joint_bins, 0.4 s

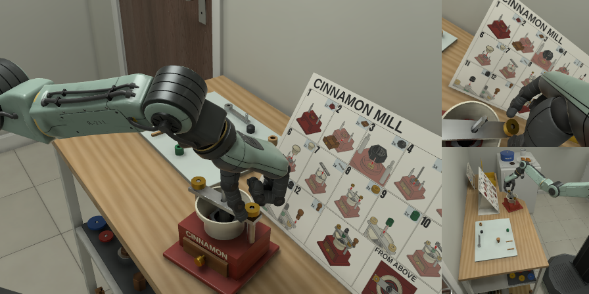R joints 66 57 50 26 -81 -43, 485 -663 149, 0 1 -100, 93 -36 0, 12, tips 10 36 149, 32 81 150, 8 54 85, -14 51 74. Torso joints 588. Base. Camera 47 -1087 668, 55 63 -55, 75 -66 0

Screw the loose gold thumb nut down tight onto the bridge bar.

128 128 128 128 128 128 0 133 138 127 124 117 126 128 128 128 128 128 128 128 128 128 128
